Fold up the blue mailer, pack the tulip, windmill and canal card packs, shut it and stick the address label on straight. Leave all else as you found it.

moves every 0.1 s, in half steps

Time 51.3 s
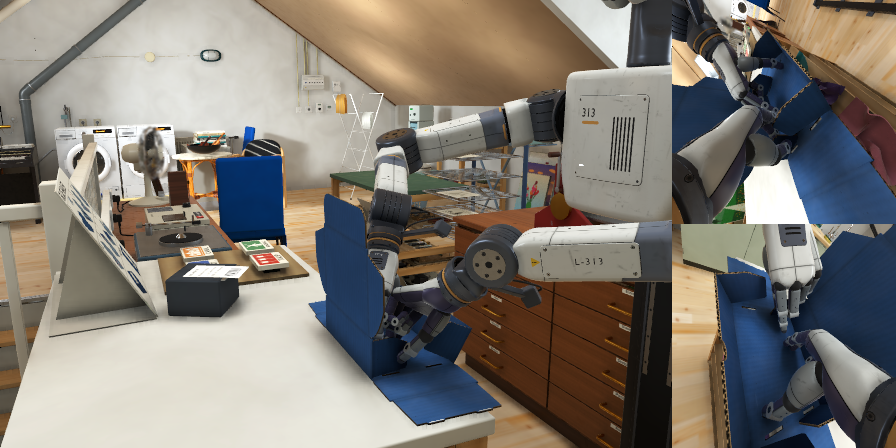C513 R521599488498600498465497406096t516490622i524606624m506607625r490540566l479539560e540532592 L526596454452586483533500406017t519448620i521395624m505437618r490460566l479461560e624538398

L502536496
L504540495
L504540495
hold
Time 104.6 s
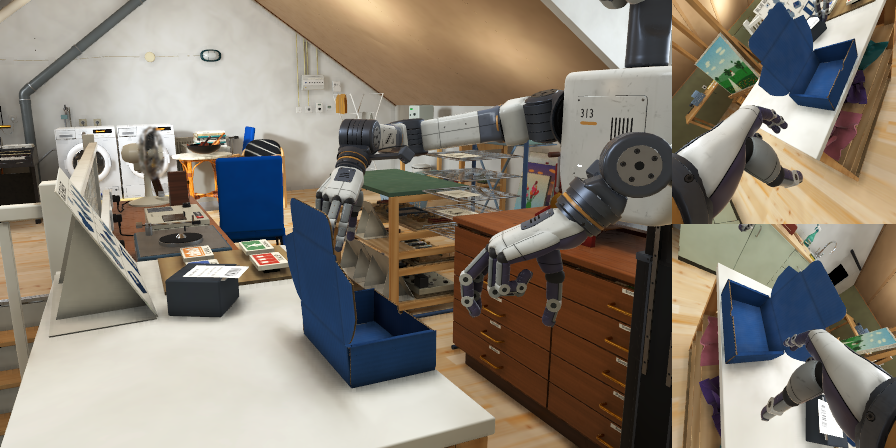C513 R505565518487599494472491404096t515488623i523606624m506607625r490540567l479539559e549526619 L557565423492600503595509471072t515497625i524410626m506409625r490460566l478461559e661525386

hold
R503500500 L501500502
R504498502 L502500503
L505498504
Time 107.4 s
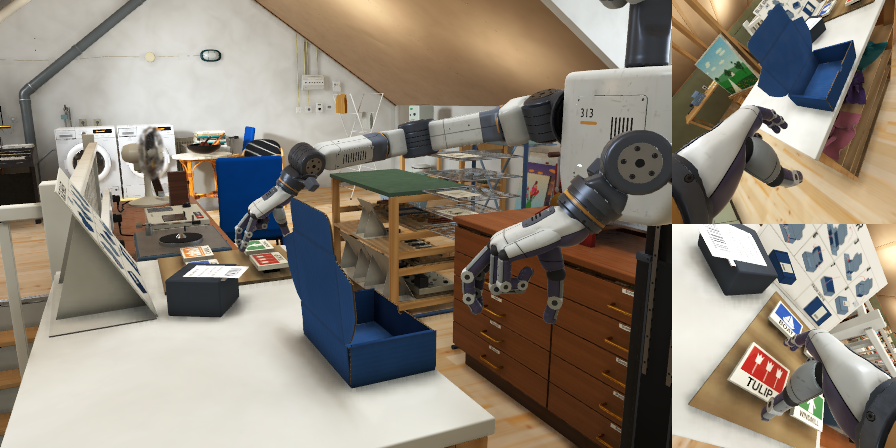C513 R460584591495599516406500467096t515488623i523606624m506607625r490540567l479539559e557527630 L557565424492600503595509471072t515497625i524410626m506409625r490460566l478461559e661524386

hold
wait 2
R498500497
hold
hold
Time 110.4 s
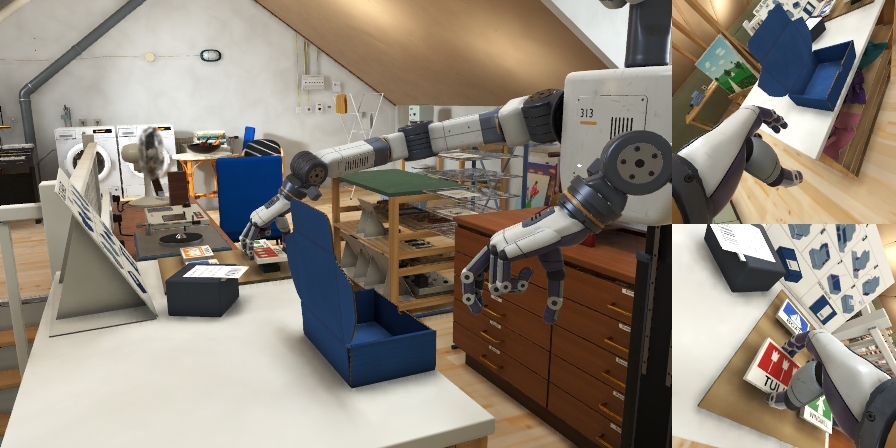C513 R461588589494598516406500467067t515506625i524589626m506589625r491540561l479539555e557529630 L557565424492600503595509471072t515497625i524410626m506409625r490460566l478461559e661524386

R500452497
R500474497r500501497l500501498
hold
hold
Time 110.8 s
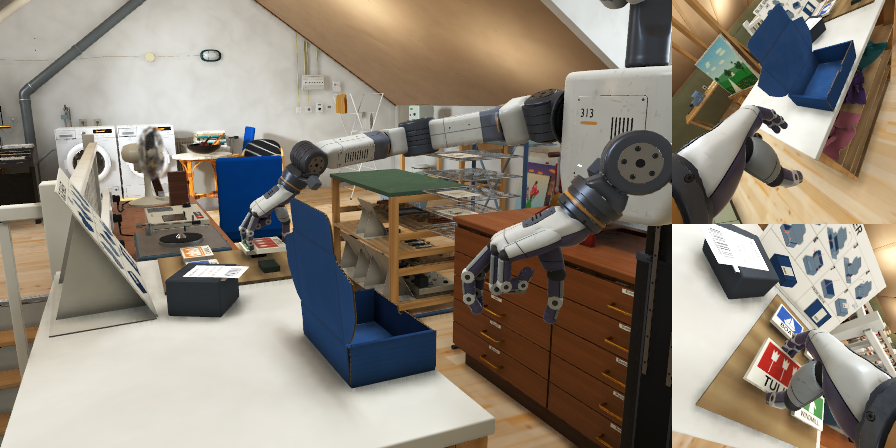C513 R461583589495599516406500467067t515506625i524589626m506589625r491541558l479540553e557526631 L557565424492600503595509471072t515497625i524410626m506409625r490460566l478461559e661524386

R521470463498484501500t502543490r499501499l500501498
R545440425497470502500
R561426396494460502500
R566440392494458502500t502541492i499479498m500478496r500501499l500501499
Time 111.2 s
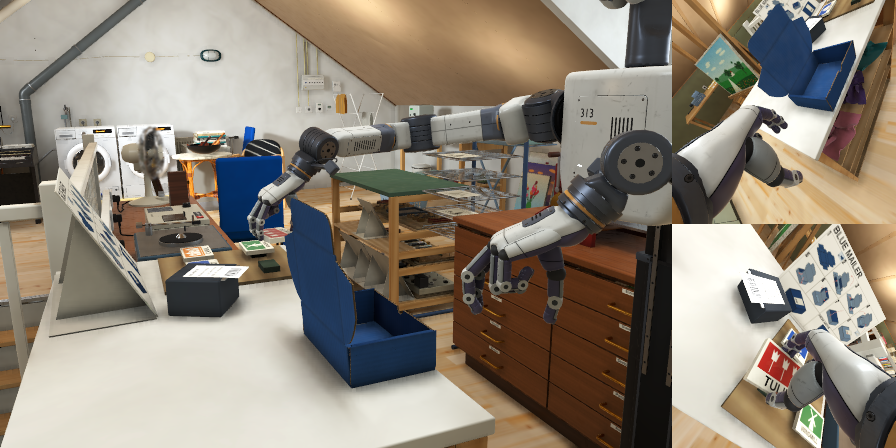C513 R468574577491599513412498452067t515506625i524589626m506589625r490541557l478541551e559524633 L557565424492600503595509471072t515497625i524410626m506409625r490460566l478461559e661524386

R567462387492454503500t502538493i499481498m500479496
R566482385492454503500t502535494i499482499m500480497r500501499e491498491
R569496383491452501500t502533495i499483499m499482497e487502485
R570500380494452502500t501531496i499485500r500501500e482506478
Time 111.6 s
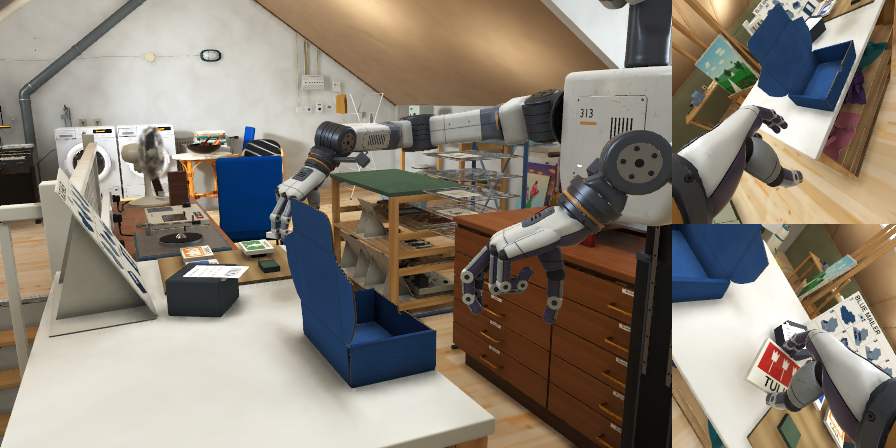C513 R483569551485599503435493424068t515506624i524588625m507589625r490542556l478542550e558524632 L557565424492600503595509471072t515497625i524410626m506409625r490460566l478461559e661524386

R571506382494452502500t501530497m499484498e478512472
R568506381494452502500t501529497
R565506381497448502500t502536494i499482499m500481497
R563508378499446506500t503544491i498479498m500478496
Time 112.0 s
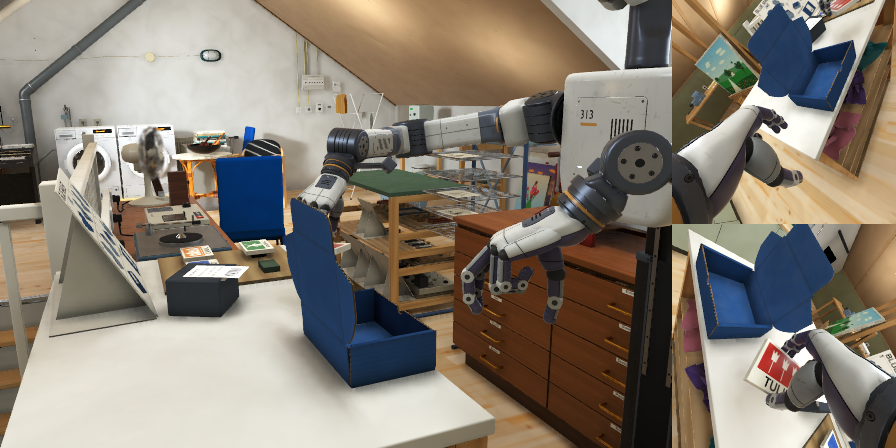C513 R496570526483599496465490407068t515505624i524588626m507588625r490543556l478542550e552527624 L557565424492600503595509471072t515497625i524410626m506409625r490460566l478461559e661525386

R559514378503444505500t503545490i498478498m500477495
R554516379506444505500t503545490m499477495
R549516378509442506500e457510401
R545520373508444504500t503545490
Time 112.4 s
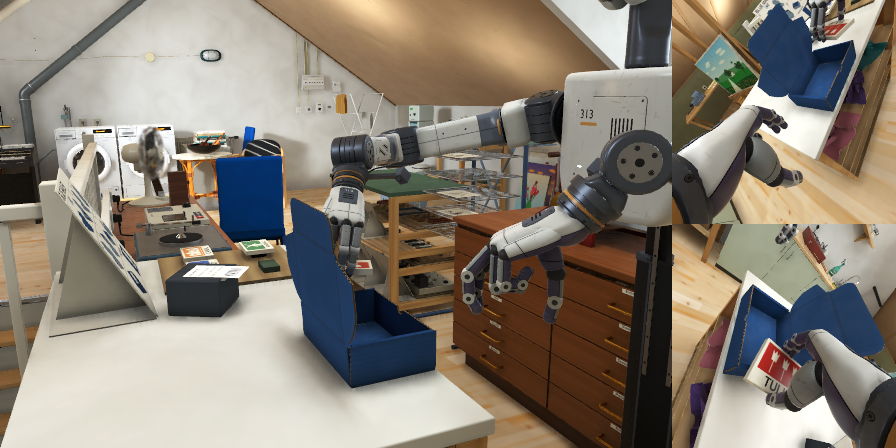C513 R507574502482598493504494400067t515506624i523588626m506588625r490543556l478542550e544531607 L557565424492600503595509471072t515497625i524410626m506409625r490460566l478461559e661525386

R537526372508448501500
R530538376510452500500t503542492i499480499m500479496
R520560400507464500500t503539493i499481499
R511584432504476499500t502537494i499482499m500481497
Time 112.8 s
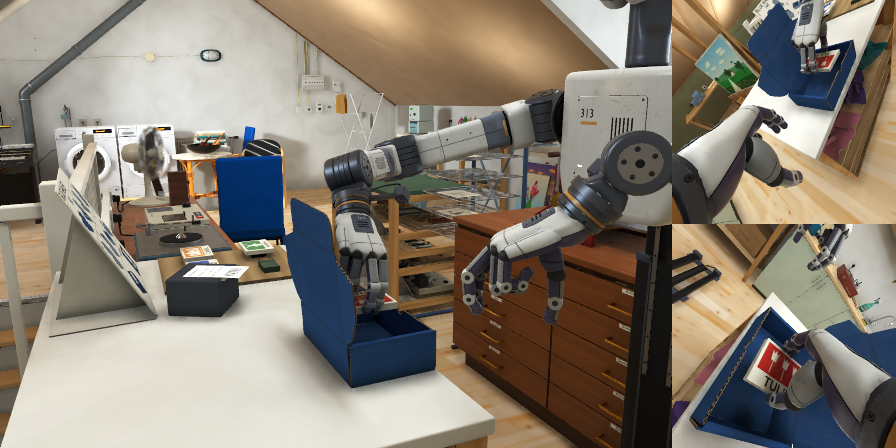C513 R512581480484598494532499405068t515506625i523588626m507588625r490543556l478542550e539535581 L557565424492600503595509471072t515497625i524410626m506409625r490460566l478461559e661524386

R501586467e508534453
R496572488
R496552498
R499540498
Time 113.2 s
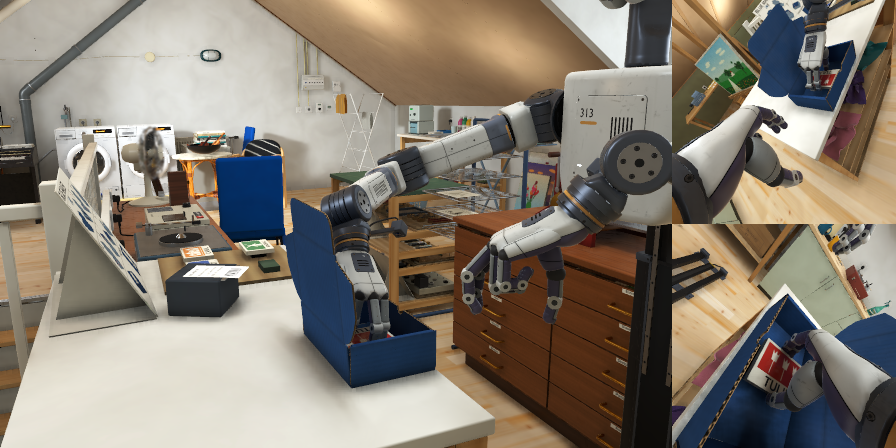C513 R512597476484599494536500407068t515505625i523588626m507588625r490543556l478542550e541541574 L557565424492600503595509471072t515497625i524410626m506409625r490460566l478461559e661524386

R498520497
hold
hold
hold
R500504500503500500500t502529497i499486500m499485498
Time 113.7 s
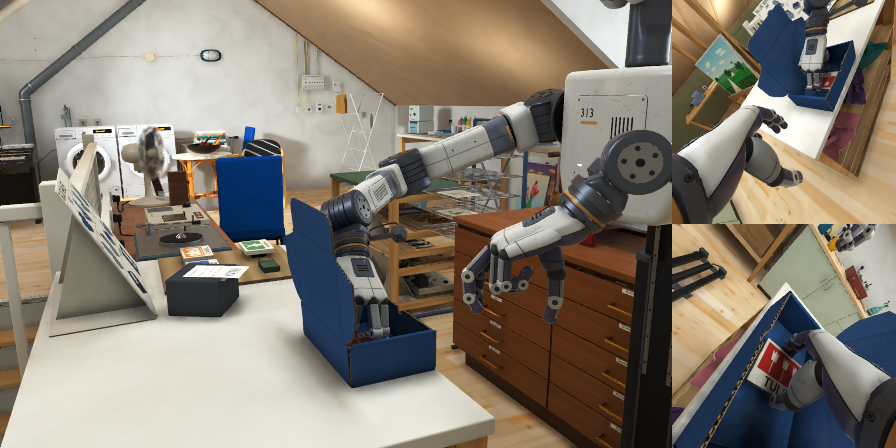C513 R512598476484599493536499407068t515505625i524588626m507588625r490543556l478542550e541542574 L557565424492600503595509471072t515497625i524410626m506409625r490460566l478461559e661524386

Rt500510500i500495500m500495500
Rt500499500i500501500m500501500
Rt500497500i500504500m500503500
Rt500496500i500506500m500505500
